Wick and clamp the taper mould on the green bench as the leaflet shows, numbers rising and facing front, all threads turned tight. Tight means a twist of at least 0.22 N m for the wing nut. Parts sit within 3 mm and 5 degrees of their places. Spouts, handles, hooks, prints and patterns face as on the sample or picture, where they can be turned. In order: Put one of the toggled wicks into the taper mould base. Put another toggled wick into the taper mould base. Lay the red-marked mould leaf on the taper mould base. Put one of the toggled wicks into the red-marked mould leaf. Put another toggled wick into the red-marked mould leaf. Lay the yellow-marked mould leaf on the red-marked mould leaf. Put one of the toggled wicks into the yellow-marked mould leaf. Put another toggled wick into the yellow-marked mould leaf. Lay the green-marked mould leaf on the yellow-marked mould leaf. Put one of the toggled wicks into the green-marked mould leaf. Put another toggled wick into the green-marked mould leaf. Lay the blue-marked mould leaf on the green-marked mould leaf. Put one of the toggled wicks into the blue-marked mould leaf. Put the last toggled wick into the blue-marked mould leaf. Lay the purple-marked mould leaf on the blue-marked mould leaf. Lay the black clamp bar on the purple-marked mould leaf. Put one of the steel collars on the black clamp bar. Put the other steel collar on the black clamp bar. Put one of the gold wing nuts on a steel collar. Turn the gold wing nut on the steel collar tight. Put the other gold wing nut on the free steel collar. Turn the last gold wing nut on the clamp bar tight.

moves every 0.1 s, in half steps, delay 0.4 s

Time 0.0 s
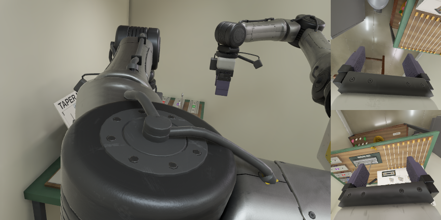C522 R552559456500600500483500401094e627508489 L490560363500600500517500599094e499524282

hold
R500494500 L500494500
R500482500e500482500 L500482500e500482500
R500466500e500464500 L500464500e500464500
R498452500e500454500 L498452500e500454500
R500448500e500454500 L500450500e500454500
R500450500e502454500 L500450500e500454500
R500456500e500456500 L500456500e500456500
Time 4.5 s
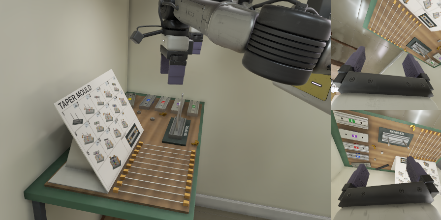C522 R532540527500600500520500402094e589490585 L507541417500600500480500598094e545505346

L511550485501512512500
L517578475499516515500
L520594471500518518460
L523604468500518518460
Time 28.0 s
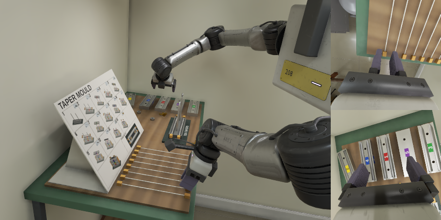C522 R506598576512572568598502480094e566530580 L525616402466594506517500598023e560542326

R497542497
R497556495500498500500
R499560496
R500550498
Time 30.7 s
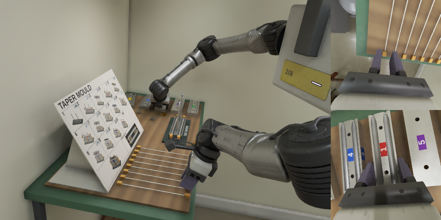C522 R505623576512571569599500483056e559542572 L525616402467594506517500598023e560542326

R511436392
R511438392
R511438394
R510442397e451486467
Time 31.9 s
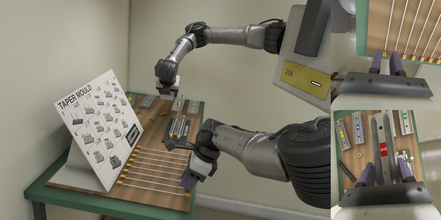C522 R512586521512571569599500483056e539526560 L525616402466594506517500598023e560542326

R501492487e487476481
hold
hold
hold
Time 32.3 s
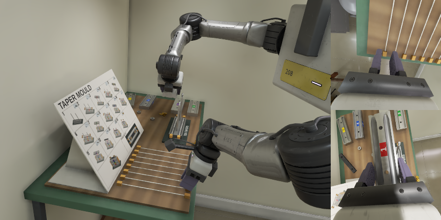C522 R513578508512571569599500483056e530516550 L525616402466594506517500598023e560542326

R500496500502500500500
hold
hold
hold
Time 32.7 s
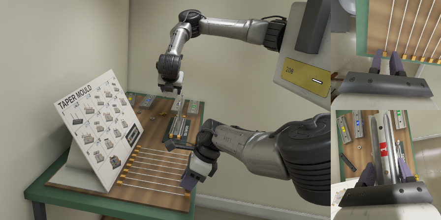C522 R513578507512571569599500483056e529514548 L525616402467594506517500598023e560541327

R519502483504500499500e489486480 Le500500500
R536506469e479476464
R539506466e478474460
R532504472e484486469
R520502483e488492476
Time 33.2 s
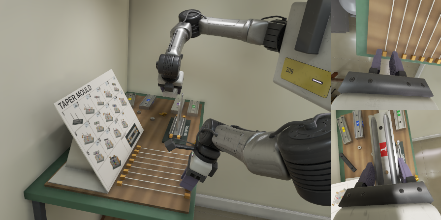C522 R514578507512571569599500483056e529513548 L525616402467594506517500598023e560541327

R514506490e493504487
R507504494
R501512498
R498510500
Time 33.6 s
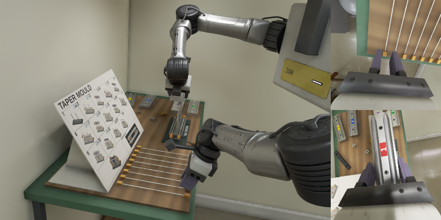C522 R521580501512571570599500483056e525509541 L525616402466594506517500598023e560541326

R498512500
hold
hold
R500498500
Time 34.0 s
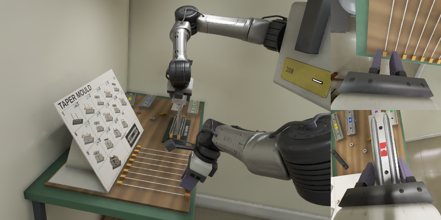C522 R523582500512571570599500483056e524510539 L525616402467594506517500598023e560541327

hold
R500502500
R500520500
R500544500
R500568500
R498582500502500501500 L500504500
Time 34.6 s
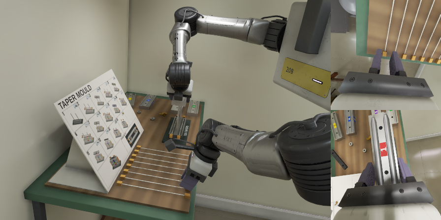C522 R523584500512571570599500483056e524512539 L525616402466594506517500598023e560541327

R500584500 L500522500
R500580500e493548471 L500542500
R498568500e494536475 L500548500
R498552500 L500540502500498502484
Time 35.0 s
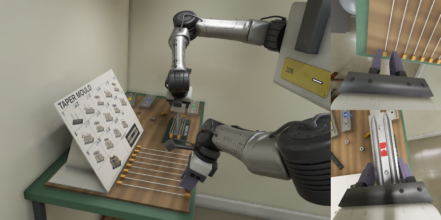C522 R523593500512570570599500483056e523517537 L525616402467594506517500598023e560541327

R500536500 L498522500
R500528500500498500516
R498514500
R499502502502500500500
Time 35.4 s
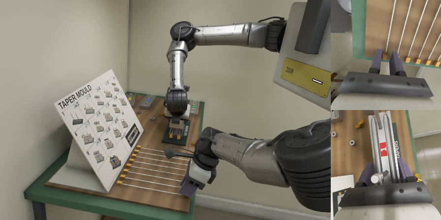C522 R523610500512570570599500483056e522527532 L525623402467594506517500598023e561545328

hold
R500500500
hold
hold
